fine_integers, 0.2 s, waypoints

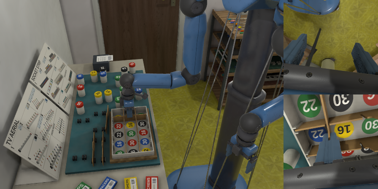R 344 -355 65, 0 0 -100, 50 87 0, 2. L 169 211 117, 0 0 -100, 5 100 0, 94. Base. Camera 885 564 1042, -44 -65 -62, -81 58 -3
34391,-35545,6516,8075,30332,-20,221,16927,21088,11675,-838,-31369,19,9400,0,0,0

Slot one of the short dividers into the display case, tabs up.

34388,-35543,6493,8073,30333,-8,1820,16945,21070,11680,-838,-31366,15,9400,-16,-3,-1
